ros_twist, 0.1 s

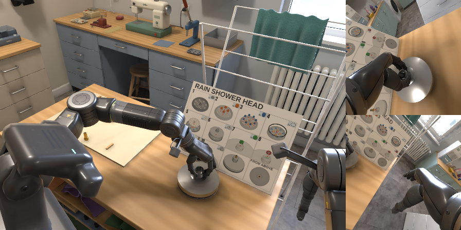R 557 -277 255, 0 0 -100, 97 24 0, 96, tips 15 -12 123, 21 106 124, 4 106 125, -13 107 122, -28 104 102. L 567 46 61, 1 2 -100, -65 76 1, 29, tips 16 -24 124, 24 -68 125, 6 -69 125, -10 -40 59, -21 -40 54. Base. Camera 61 -323 748, 57 58 -58, 73 -68 3

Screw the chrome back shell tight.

right_twist: {linear: {x: 0.000, y: 0.000, z: 0.000}, angular: {x: 0.00, y: 0.00, z: 0.00}}
right_gripper: {position: 0.096}
right_thumb: {thumb_x: 0.000, thumb_y: 0.000, thumb_z: 0.000}
right_index: {index_x: 0.000, index_y: 0.000, index_z: 0.000}
right_middle: {middle_x: 0.000, middle_y: 0.000, middle_z: 0.000}
right_ring: {ring_x: 0.000, ring_y: 0.000, ring_z: 0.000}
right_little: {little_x: 0.000, little_y: 0.000, little_z: 0.000}
left_twist: {linear: {x: 0.004, y: -0.002, z: 0.000}, angular: {x: 0.01, y: 0.00, z: -1.64}}
left_gripper: {position: 0.014}
left_thumb: {thumb_x: 0.000, thumb_y: 0.000, thumb_z: 0.000}
left_index: {index_x: 0.000, index_y: 0.000, index_z: 0.000}
left_middle: {middle_x: 0.000, middle_y: 0.000, middle_z: 0.000}
left_ring: {ring_x: 0.000, ring_y: 0.000, ring_z: 0.000}
left_little: {little_x: 0.000, little_y: 0.000, little_z: 0.000}
cmd_vel: {linear: {x: 0.000, y: 0.000}, angular: {z: 0.00}}
